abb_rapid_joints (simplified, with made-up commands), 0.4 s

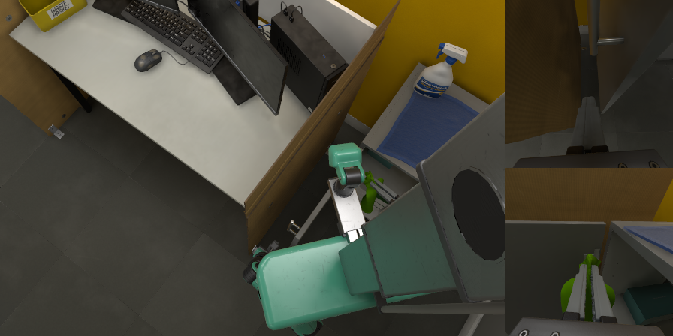R joints 58 -16 142 -109 97 -54, 289 -235 750, 84 41 -34, 44 -90 0, 7. L joints 33 -33 127 -143 86 -80, 185 145 540, 43 -45 -79, -72 -69 0, 0. Torso joints 27. Base. Camera -35 288 2313, 29 -7 -95, -22 -98 0
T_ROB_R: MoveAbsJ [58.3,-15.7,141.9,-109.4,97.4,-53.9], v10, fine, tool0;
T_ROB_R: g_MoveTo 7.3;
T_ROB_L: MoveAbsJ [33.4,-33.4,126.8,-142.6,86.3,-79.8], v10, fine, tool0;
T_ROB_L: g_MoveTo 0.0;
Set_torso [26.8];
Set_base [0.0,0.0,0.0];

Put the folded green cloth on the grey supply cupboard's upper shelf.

T_ROB_R: MoveAbsJ [60.9,-24.2,130.5,-107.7,82.3,-70.1], v150, fine, tool0;
T_ROB_R: g_MoveTo 4.1;
T_ROB_L: MoveAbsJ [33.5,-33.4,126.8,-142.6,86.3,-79.9], v10, fine, tool0;
Set_base [-0.1,0.1,0.0];
